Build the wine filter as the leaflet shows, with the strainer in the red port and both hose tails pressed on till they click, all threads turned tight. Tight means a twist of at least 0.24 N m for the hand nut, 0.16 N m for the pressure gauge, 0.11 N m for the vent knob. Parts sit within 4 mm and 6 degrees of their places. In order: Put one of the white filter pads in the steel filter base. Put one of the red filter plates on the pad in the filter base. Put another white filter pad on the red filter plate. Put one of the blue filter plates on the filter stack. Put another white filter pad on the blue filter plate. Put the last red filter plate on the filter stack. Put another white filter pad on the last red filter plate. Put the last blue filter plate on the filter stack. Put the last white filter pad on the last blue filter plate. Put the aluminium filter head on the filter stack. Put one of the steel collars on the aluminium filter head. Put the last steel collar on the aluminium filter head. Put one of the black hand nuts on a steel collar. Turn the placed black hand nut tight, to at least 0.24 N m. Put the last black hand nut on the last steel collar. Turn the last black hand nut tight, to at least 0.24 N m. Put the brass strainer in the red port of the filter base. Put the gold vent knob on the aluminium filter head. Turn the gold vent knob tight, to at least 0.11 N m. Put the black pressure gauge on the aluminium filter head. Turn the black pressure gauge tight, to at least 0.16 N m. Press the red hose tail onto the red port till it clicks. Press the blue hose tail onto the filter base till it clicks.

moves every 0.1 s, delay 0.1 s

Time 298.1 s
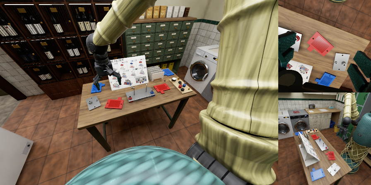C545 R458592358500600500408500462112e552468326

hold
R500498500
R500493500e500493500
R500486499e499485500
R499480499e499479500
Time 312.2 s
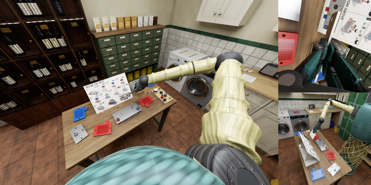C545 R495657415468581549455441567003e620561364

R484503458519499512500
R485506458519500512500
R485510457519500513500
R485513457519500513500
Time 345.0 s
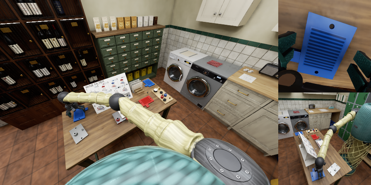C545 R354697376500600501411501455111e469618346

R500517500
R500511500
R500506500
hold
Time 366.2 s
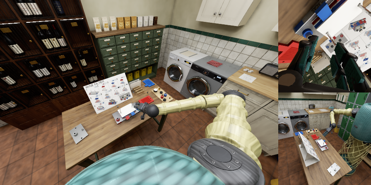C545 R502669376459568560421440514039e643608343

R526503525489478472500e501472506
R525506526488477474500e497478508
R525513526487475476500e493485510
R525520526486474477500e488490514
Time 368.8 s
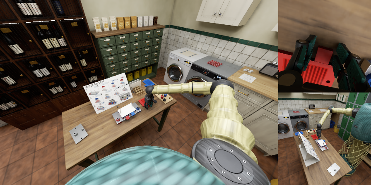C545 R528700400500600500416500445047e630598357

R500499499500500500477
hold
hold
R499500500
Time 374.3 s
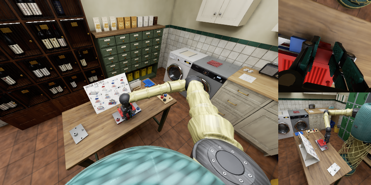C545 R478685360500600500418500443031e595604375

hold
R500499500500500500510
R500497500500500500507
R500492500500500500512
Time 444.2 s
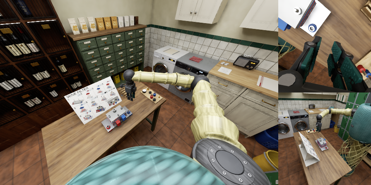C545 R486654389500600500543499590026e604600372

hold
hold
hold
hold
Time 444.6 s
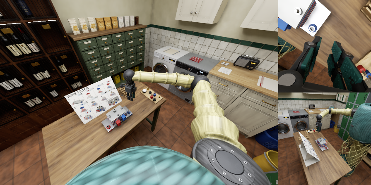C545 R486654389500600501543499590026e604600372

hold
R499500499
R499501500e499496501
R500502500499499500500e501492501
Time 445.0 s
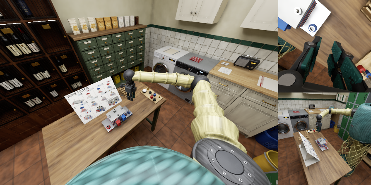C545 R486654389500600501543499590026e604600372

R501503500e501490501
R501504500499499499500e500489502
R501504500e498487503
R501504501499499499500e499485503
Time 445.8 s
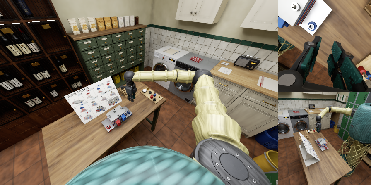C545 R487658390503600498541501591026e604589374

R509507504498500499500e501476501
R511507506e502476500
R513506507499501499500
R515506508499501499500
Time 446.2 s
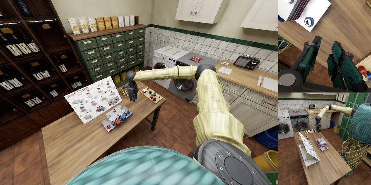C545 R491661392504600496540502592026e605579374

R517507509499502499500e502466498
R519506511499503499500e499454499
R521503513500503499500e504462496
R524504511499503499500e507473494
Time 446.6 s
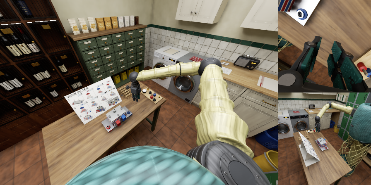C545 R498665396505600494543503590026e606569373

R526503513500504500500e507472493
R527502515500505500500e506472493
R527501515500505500500e507474492
R527500514501505500500e506476492
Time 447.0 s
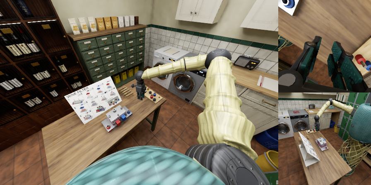C545 R509666402505600493548504588026e609557370

R528500514501505500500e507476491
R528498514501505500500e506477491
R528498514501505500500e506479491
R527497514502505500500e507481491
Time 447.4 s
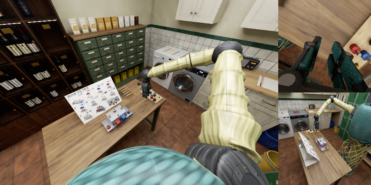C545 R522666408503600494554503584026e612547366

R527497513502505500500e506482491
R526496511502505500500e506483491
R524496510502505500500e506485491
R522496509502504500500e505486492
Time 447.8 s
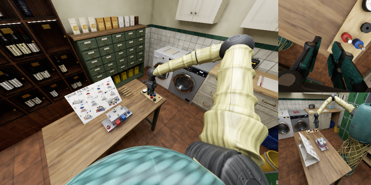C545 R533665414502600496561502579026e615540362

R519497508501504500500e504488493
R517497507501504500500e503490494
R515497506501503500500e503492495
R511498504501502500500e502493496
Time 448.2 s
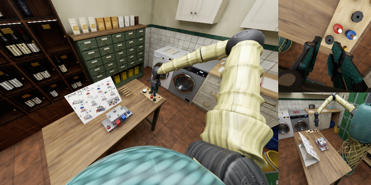C545 R542664418501600498566501576026e618535359

R507498503e501495497
R505499501501501500500e501497498
hold
R500499500
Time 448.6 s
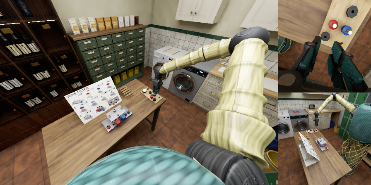C545 R546663419501600499567500574026e619533357

hold
hold
R499500499500500500504
R500504499
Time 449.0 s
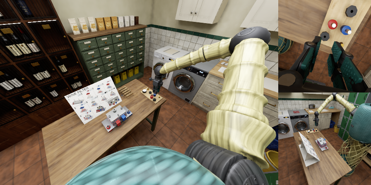C545 R546663419501600500567500574026e619533357

R500510499500500500511
R499521500
R499529500500500500508
R499533500
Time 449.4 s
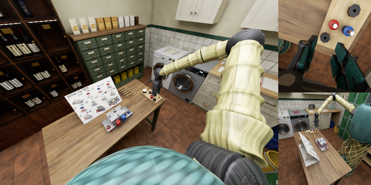C545 R546670419501600499567500574043e617535359

R499531500
R500524499
R500515499
R500507499
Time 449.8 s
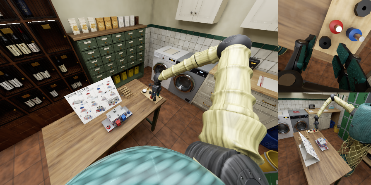C545 R546682419501600499567500574048e613541364

R499502500
R499500500
hold
hold
hold
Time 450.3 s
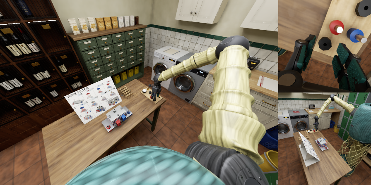C545 R546683419501600499567500574048e613542365

R500503500
R500507500500499500500
R500514499
R500519499
R500520499
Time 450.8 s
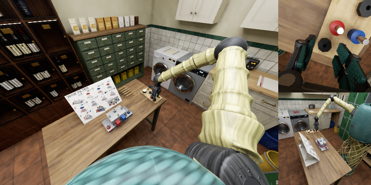C545 R546687419500600499567500574048e612544366

R499516500
R500510500
R500505500
hold
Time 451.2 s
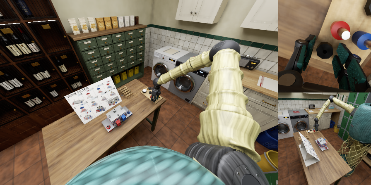C545 R546694419501600499567500574048e609548368

hold
R499499499500500500476
hold
hold
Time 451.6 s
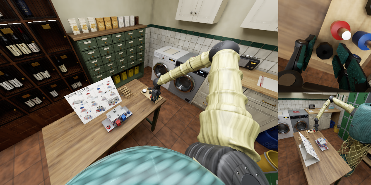C545 R546694419500600499567500574045e609548368

hold
hold
hold
R500497500500500500490
R500493500
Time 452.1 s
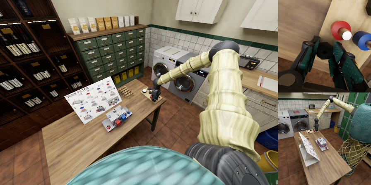C545 R546694419500600499567500574031e609548368

R500486499
R499480499
R498473498500498499500
R495469497500495499500
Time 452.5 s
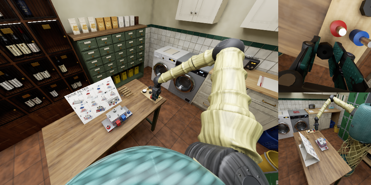C545 R546688419500600500567500575030e611545366

R487466492500488500500
R478465487499479500500
R469466480499468499500
R461467476500460500500
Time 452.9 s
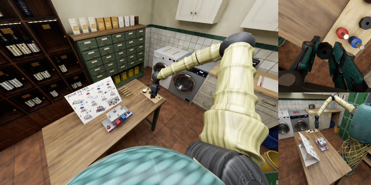C545 R540673415501600500547500588030e614538363

R456468473500456500500
R455469471499454500500
R454473472499453500500
R453479472499453500500
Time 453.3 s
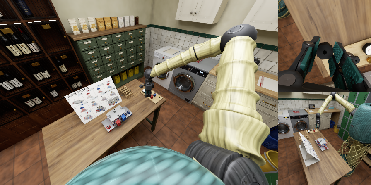C545 R522660404501600500482500598030e609531362

R454487471499453500500
R453492470499452501500
R453497471500452501500
R453500471500452501500
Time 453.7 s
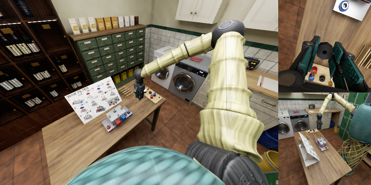C545 R502655391501600500422501563030e599528366

R452500471500451501500
R453500470499452500500
R453501470499452500500
R453502470500451501500
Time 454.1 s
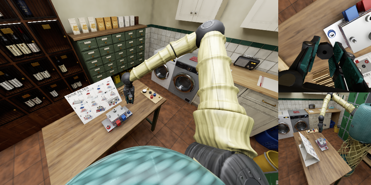C545 R482655379501600500400501496030e582529372

R453504470500451501500
R453506471500452501500
R453508471499452501500
R454509471500452501500
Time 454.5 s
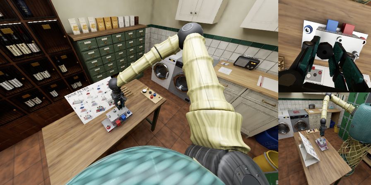C545 R462657367501600500428501430030e563532377

R458508473500456501500
R464507477500463500500
R473505484500473500500
R483503490500482501500
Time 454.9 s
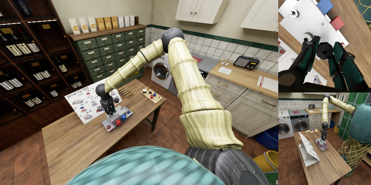C545 R445660356501600500481500402030e544537379

R491501495500490501500
R497500497
R499500499500499500500
hold
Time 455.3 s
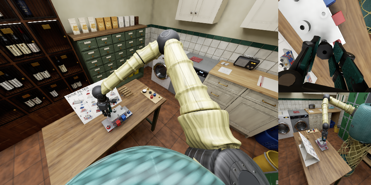C545 R441661354500600500494500400030e539539379

hold
hold
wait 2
R501500500
hold
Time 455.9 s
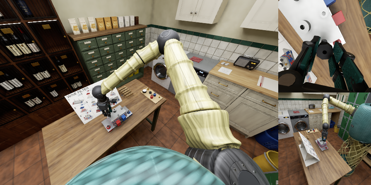C545 R441661354500600500494500400030e539539379

hold
hold
R499501500
hold
R499503500
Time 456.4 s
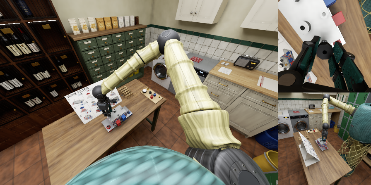C545 R441661354500600500494500400030e539539379

R500505500
R500507500
R500508500
R499508500
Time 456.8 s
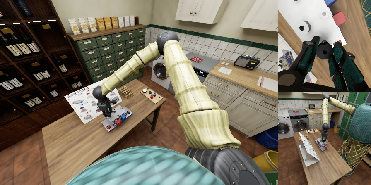C545 R441663354500600500494500400030e539540379

R499507500
R500505499
hold
R500501500
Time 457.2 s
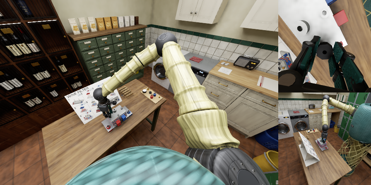C545 R441666354500600500494500400030e538542379

hold
hold
R500501500500521500500
R500501500500542500500
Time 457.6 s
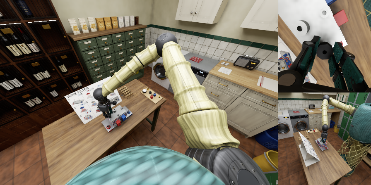C545 R441666354500600500494500400030e538542380

R500501500500551499500
R500501500500552499500
R501501499500553500500e492489495
R501501499500552500500
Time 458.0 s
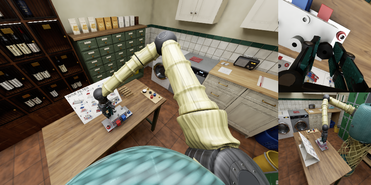C545 R441666354500600500432500426030e536540379

R501501499500551499500
R501501499500552499500
R501501499500552499500
R501501499500551499500
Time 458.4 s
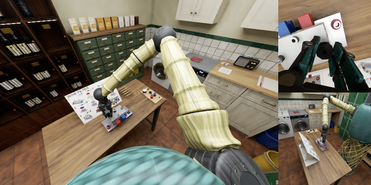C545 R441666354500600500400500495030e533535377

R501501499500551499500
R501501499500552499500
R501501499500552499500
R501501499499552500500e488487492
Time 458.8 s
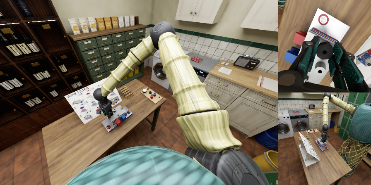C545 R441666354500600501424500565030e530530374

R501502499499553500500
R501502499499553499500
R501502499499554499500
R501502499499554499500
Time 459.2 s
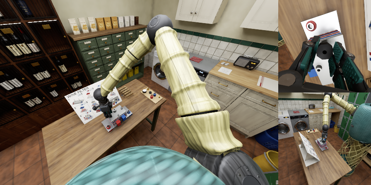C545 R441666354500600501493499600030e525524371

R501502499499554499500e482484487
R500502499499555500500
R500502499499556500500
R500502499499556500500
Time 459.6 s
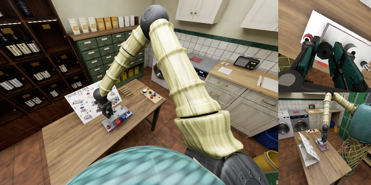C545 R441666354500600501567499574030e517516365

R501502499499556500500e475481479
R501502499500556500500
R500502499500557500500
R500502499500557500500
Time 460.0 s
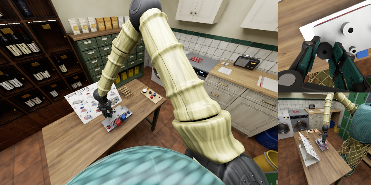C545 R441666354501600500600499500030e507508356

R501502499500556500500
R501502500500557499500e469487471
R501502500500557499500
R500502500500544499500
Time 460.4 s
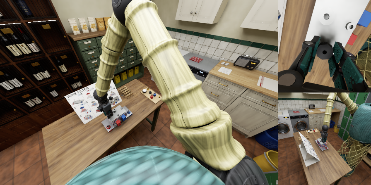C545 R441666354500600500566500425030e495502345

R500502500500521499500
hold
hold
R501502500500500499513
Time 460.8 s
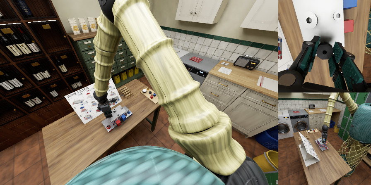C545 R441666354500600500532500405030e490500339

hold
hold
hold
R499499499500496500500
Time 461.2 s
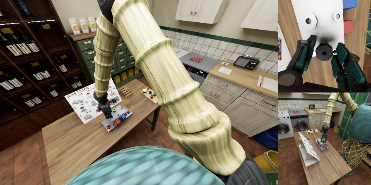C545 R442667354501600500531499405043e489500339

R499498499500476501500
R500498500500455501500
R501499501499445500500
R501500500499442500500e529515529
